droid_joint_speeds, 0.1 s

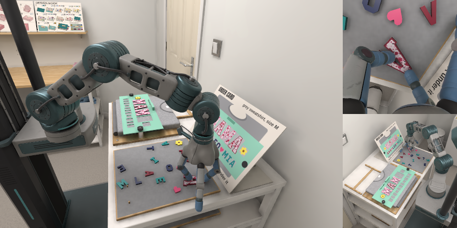R joints 78 -49 48 70 0 62 -7, 520 -401 31, 0 0 -100, 93 -38 0, 31, tips 0 -25 158, 114 0 146, 0 25 158, -114 0 146. Torso joints 576. Base. Camera 307 -775 507, 26 83 -49, 96 -28 2

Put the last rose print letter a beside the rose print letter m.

[-0.03, 0.03, -0.12, -0.02, 0.00, 0.13, -0.01, 0.90, 0.000, 0.000, 0.000, 0.000, 0.000, 0.000, 0.000, 0.000, 0.000, 0.000, 0.000, 0.000, 0.000, 0.000, 0.000, 0.00]
